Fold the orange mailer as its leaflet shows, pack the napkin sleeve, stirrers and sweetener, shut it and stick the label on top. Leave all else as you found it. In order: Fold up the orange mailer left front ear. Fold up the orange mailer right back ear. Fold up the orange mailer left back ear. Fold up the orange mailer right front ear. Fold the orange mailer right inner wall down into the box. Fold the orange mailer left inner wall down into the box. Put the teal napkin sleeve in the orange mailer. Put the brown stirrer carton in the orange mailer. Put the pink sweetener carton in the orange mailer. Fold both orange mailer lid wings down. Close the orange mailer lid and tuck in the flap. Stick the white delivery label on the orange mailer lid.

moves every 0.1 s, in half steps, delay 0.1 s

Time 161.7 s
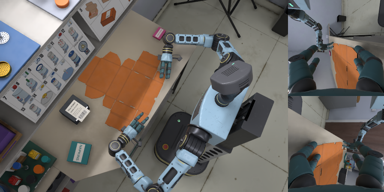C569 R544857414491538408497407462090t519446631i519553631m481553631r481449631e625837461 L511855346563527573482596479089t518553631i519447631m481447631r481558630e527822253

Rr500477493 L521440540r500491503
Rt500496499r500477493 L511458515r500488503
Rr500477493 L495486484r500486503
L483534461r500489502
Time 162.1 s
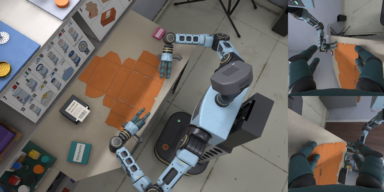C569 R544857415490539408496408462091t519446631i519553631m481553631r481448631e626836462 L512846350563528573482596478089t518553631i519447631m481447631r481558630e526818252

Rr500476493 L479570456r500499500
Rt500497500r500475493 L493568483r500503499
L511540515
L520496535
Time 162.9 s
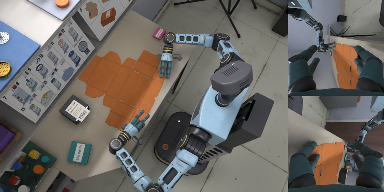C569 R544857415490539408496408461091t519445631i519553631m481553631r481448631e626836462 L512850349563528573482596479089t518553631i519447631m481447631r481559629e527821253

L541464579502502498500r500492503e484530531
Rt500499500r500474492 L546486585496502504500r500496502
L548508587489502509500
Rt500499500 L543526579r500502500
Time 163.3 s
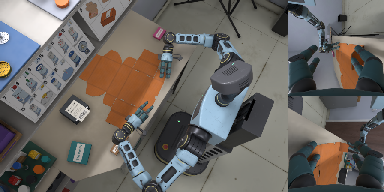C569 R544857415490539408497408462091t519446631i519553631m481553631r481449631e626837462 L517844360563529572481596478089t518553631i519447631m481447631r481550632e524824257

Rt500499499r500472491 L536542567r500502500
L527550548
L516550531r500503499
Rt499500500r500471490 L509546515r500503499
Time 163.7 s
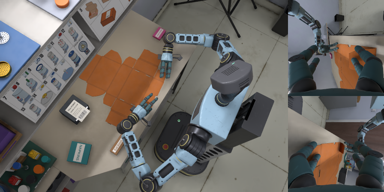C569 R544857415490538408497408462091t519446631i519553631m481553631r481449632e626837462 L523849371563534570478594474089t518553631i519447631m481447631r481551632e521831264

L504538504
L502526498r500504499
Rt500501501r500470490
L500508498r500506499
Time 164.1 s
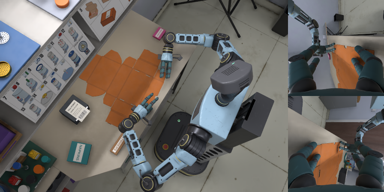C569 R544857415490538408497408462091t518446630i519553631m481553631r481449631e626837462 L524856373562534570478594474089t518553631i519447631m481447631r481549632e522834266

Rt501501500r500470489 Lr500508498
Lr500510498
Rr500469489 Lr500511498
R502506500 Lt500502500r500513498
R507494513494500500500 Lr500514498
R516482533490502499500r500469488 L500502500r500515498
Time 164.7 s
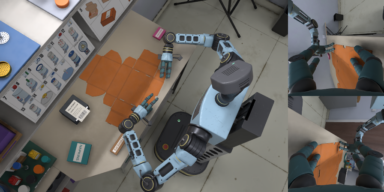C569 R544857415490538408497408462089t519447631i519553631m481553631r481448632e626837462 L524856373562534571477594474088t519552631i519447631m481447631r481547631e523834266

R524484560486504499500 Lr500516497
R531492576482506501500e525482510 Lt500503500r500517497
R529510574482506501500r500479490 Lr500518496
R522522558486506501500r500482492 Lr500519496
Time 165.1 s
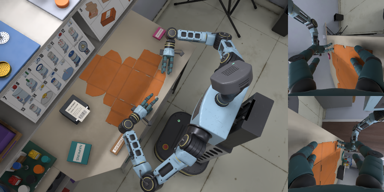C569 R547854423488531406497405469089t519447631i519553631m481553631r481438629e628835463 L524856373562534571477594475089t519553631i519447631m481447631r481548632e522834266

R512524531r500483493 Lr500520496
R503518508r500482493 Lr500520495
R497512492r500485495 L500504500r500521495
R493508485r500485495 Lr500522494
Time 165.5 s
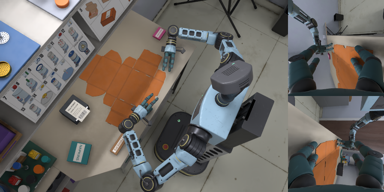C569 R549856428486526404498403474090t519447631i519553631m481553631r481443630e630835463 L524856373562534571477594475090t519554631i519447631m481447631r481549632e522834266

R493496483 Lr500523494
R495482486r500485496 Lr500523494
R493464485r500486496 L498504498
R491450479r500490497 Lr500524493
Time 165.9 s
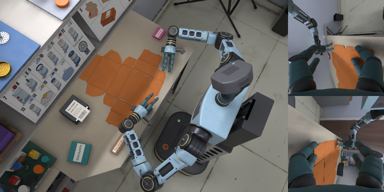C569 R548855427486527405497404473090t519447631i519553631m481553631r481438629e630835463 L524856373562534571477594474091t519554631i519447631m481447631r481549632e522834266

R484442471r500496499 Lt499500499r500525493
R484440465r500509503
R495458490r500516505 L500504498t500499500r500526492
R511486519r500523507
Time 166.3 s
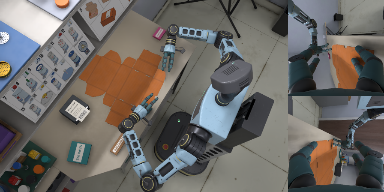C569 R546846423486528405496404473090t519447631i519553631m481553631r481426625e629834464 L523855373562535571477594474091t518554631i519447631m481447631r481551632e522833265

R522534538r500524506 Lr500526492
R523572542r500511502e509506493
R511568517r500502500
R495542486r500498500 Lr500526491
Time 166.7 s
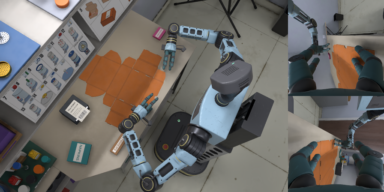C569 R548851428486526405496403474090t519447631i519553631m481553631r481449631e630833464 L523855373562534571477594475090t518553631i519447631m481447631r481551632e522833265

R484496465 Lr500526491
R481462459
R479444456 L500506498r500527491
R475440452
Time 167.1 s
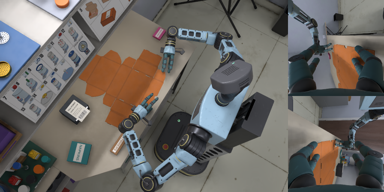C569 R546851424486526404496404474090t519447631i519553631m481553631r481447631e629835462 L523855373562534571477594475090t518553631i519447631m481447631r481552631e522833265

R472450442
R467464432500500500500 Lr500527490
R463486421510500499500
R461506417518500497500 Lr500528490
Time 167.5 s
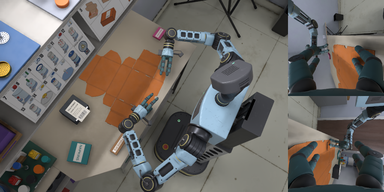C569 R542844414486527405496404473090t519447631i519553631m481553631r481447631e626835462 L524855373562534571477594475090t518553631i519447631m481447631r481552631e522833265

R463528421e462514491 L500506498
R469544432
R477552452
R486552469 Lr500528490
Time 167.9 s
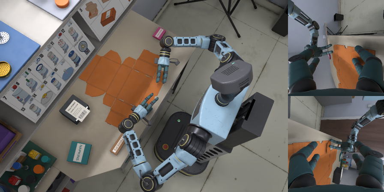C569 R537848402487534407496406466090t519447631i519553631m481553631r481447631e620838461 L524855373562534571477594475090t518553631i519447631m481447631r481552631e522833266

R493540485 L500504498
R500524498 L498500496
R513494521 L489480481498500500500r500528490
R525470546 L475460458496502500500
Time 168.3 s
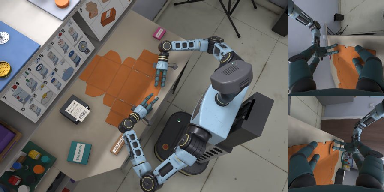C569 R536854400487534407495406466090t519447631i519553631m481553631r481447631e619841458 L524855373562534571477594475090t518553631i519447631m481447631r481554631e522833265

R539458575504500498500 L457452427496502502500
R546460595506502498500 L442456408496498504500r500514493e502430444
R525470608506510498500 L417468426496486504500r500495502e501442456
R493478610504520500500 L394478461498474502500r500480508e497466480
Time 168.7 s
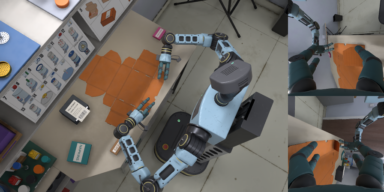C569 R540849412486536408494407464090t519447631i519553631m481553631r481447631e624836462 L517848363561536570476593473090t518553631i519447631m481447631r481578623e522827260

R451488603500530500500 L376488500500464500500r500478508e489496507
R420494593498538502500 L368494525502456498500r500483505
R400498584498544502500 L365498537502452498500
R392498579498546502500e452502499 L367498543504452500500
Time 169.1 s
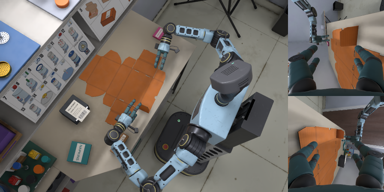C569 R532847428472536411489407465090t519447631i519553631m481553631r481447631e624833464 L497847362547536580482593468090t518553631i519447631m481447631r481556631e521823258

R391498577498548502500 L369498547504452500500
R391500577498546502500 L376502554502454500500
R390504579498544502500 L399510571500460500500r500499500
R392510581500540502500 L428518591498468500500
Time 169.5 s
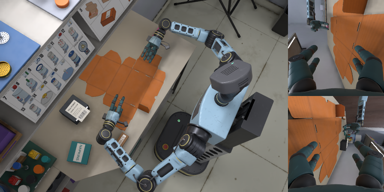C569 R514846439451535420482406470090t519447631i519553631m481553631r481447631e616834464 L476847369527535590490594466090t518553631i519447631m481447631r481554631e518828265

R394518585500532500500 L457524605498478502500
R402524584500524500500 L476528613498484502500e472520586
R430520561500516500500 L488530615496490502500
R460514533 L492532612496492502500
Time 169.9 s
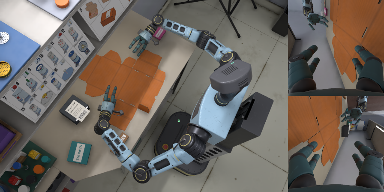C569 R497849453439534428478406474090t519447631i519553631m481553631r481447631e603833461 L468851385516536592494593465090t518553631i519447631m481447631r481553631e513832277

L496534584
L501534550
R500498498 L503526522
hold
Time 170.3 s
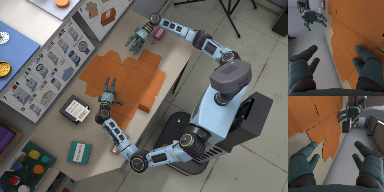C569 R494851455437534430477406475090t519447631i519553631m481553631r481447631e598832460 L466856397514537592495593463089t519553631i519447631m481447631r481553631e511834289

hold
Lr500503500
Lt500504499r500504500
Lt500505499r500505499
R502502500 Lt500506499r500506499
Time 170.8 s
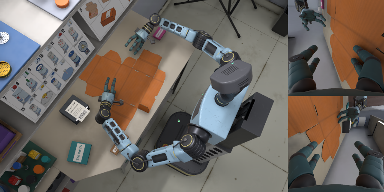C569 R494850455437534430477406475090t519447631i519553631m481553631r481447631e597832460 L466857397514538592495593463086t519549631i519447631m481447631r481549632e511835290

R500518498494500506500 Lt500507499r500507499
R500534498487500511500 Lr500508499
R500542498487500513500 Lt500508499r500508499
R500538498 Lt500508499r500509499
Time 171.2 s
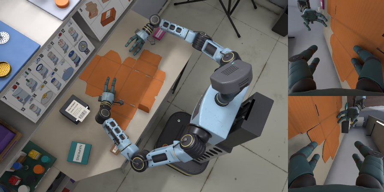C569 R494853455436530429480404478090t519447631i519553631m481553631r481447631e597833459 L466857398514538592495593463087t519550631i519447631m481447631r481550631e511834290

R496526494 Lt500509499
R495512488 Lr500509498
R491506483 Lr500509498
R491500481 Lt500509498r500510498
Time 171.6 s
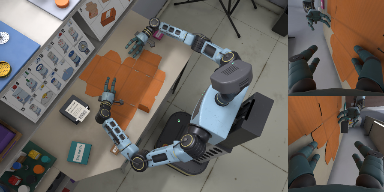C569 R493857454435526428483403481089t519448631i519553631m481553631r481448631e595835456 L467857398514538592495593463088t519551632i519447631m481447631r481551632e510834290

R493490485
R493476485 Lt500510498
R491460483t500500501 Lr500510498
R490446477e507490511
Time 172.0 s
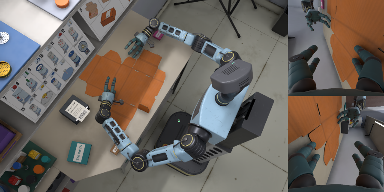C569 R493855453435527429482404480093t518443630i519553631m481553631r481447631e596835456 L467857398514538591495592462088t519552631i519447631m481447631r481552631e510834290

R482440465t500505502
R479440456t501508502 Lt500510498r500510498
R491458479t501510502
R507488513t501509502
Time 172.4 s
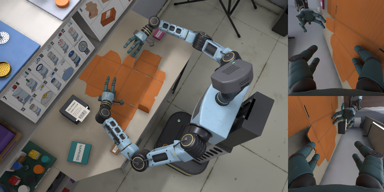C569 R491846449436528429482404479092t518444631i519553631m481553631r481447631e597833458 L467856398513538591494592462089t518553631i519447631m481447631r481553631e510834290

R518536537t501505501 Lr500510497
R523572546t500499500
R509570517t500497499
R493540485 Lt501511497
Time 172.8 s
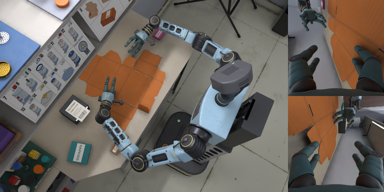C569 R493851454435526428483403481087t519450632i519553631m481553631r481447631e597833458 L466857398514538592495593463089t518552631i519447631m481447631r481552631e510834291

R482494465 Lr500511497
R481460459t500499500
R479444454
R477440450e499492508
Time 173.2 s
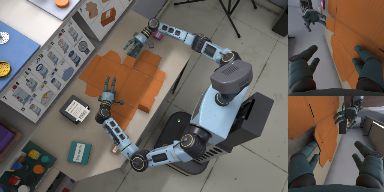C569 R491851449435526428483403480090t519447631i519553631m481553631r481447631e596835457 L466856398514538592495593463089t519553631i519447631m481447631r481553631e510834291

R470450440 Lr500511498
R467464432500500498500
R461486423507500492500
R457506421513500487500
